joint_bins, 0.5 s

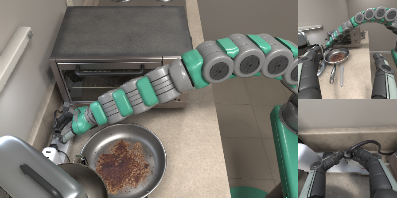R joints -35 18 10 15 123 -6 -40, 925 80 986, 82 13 -56, 17 -99 1, 13, tips 0 -16 144, 12 10 144, -12 18 145. L joints 51 6 27 26 22 33 -40, 400 384 1163, 46 -88 -7, -87 -44 -22, 126, tips 0 75 145, 12 -74 147, -12 -74 147. Camera 565 481 1684, 10 -64 -76, -99 -17 1

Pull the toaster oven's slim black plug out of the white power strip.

126 119 132 135 120 118 169 1 128 133 124 128 123 125 128 123 125 128 128 128 128 128 128 128 255 128 128 128 128 128 128 128 128 128
